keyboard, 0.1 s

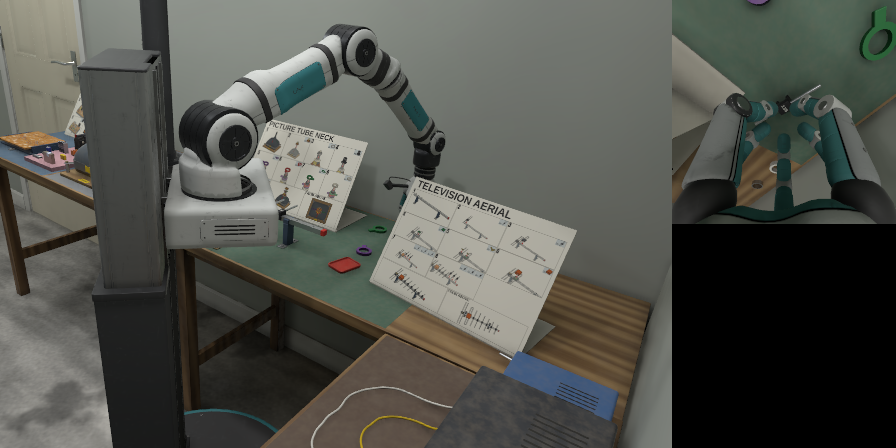R 281 591 1385, 0 100 0, 80 0 60, 36, tips 0 -25 146, 24 -8 146, 15 21 147, -15 21 147, -25 -8 147. Base. Camera 676, 3 40 92, 100 -7 0

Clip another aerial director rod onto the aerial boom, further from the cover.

> d2 f2 x1
